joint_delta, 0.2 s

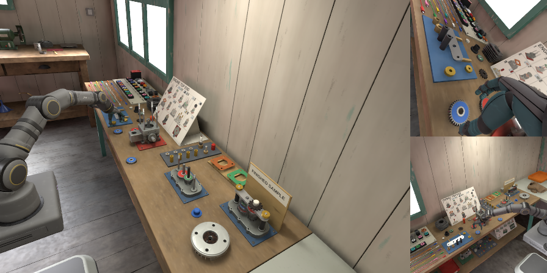R joints -53 55 -12 55 -5 36 24, 513 453 66, 0 -1 -100, 88 47 0, 58, tips 13 4 105, 20 75 106, 6 75 105. Torso joints 461. Base. Camera 248 -804 726, 50 70 -51, 84 -54 8

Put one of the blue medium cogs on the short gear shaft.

R500521500493500483506501t500500500i500500500m500500500 B500500500
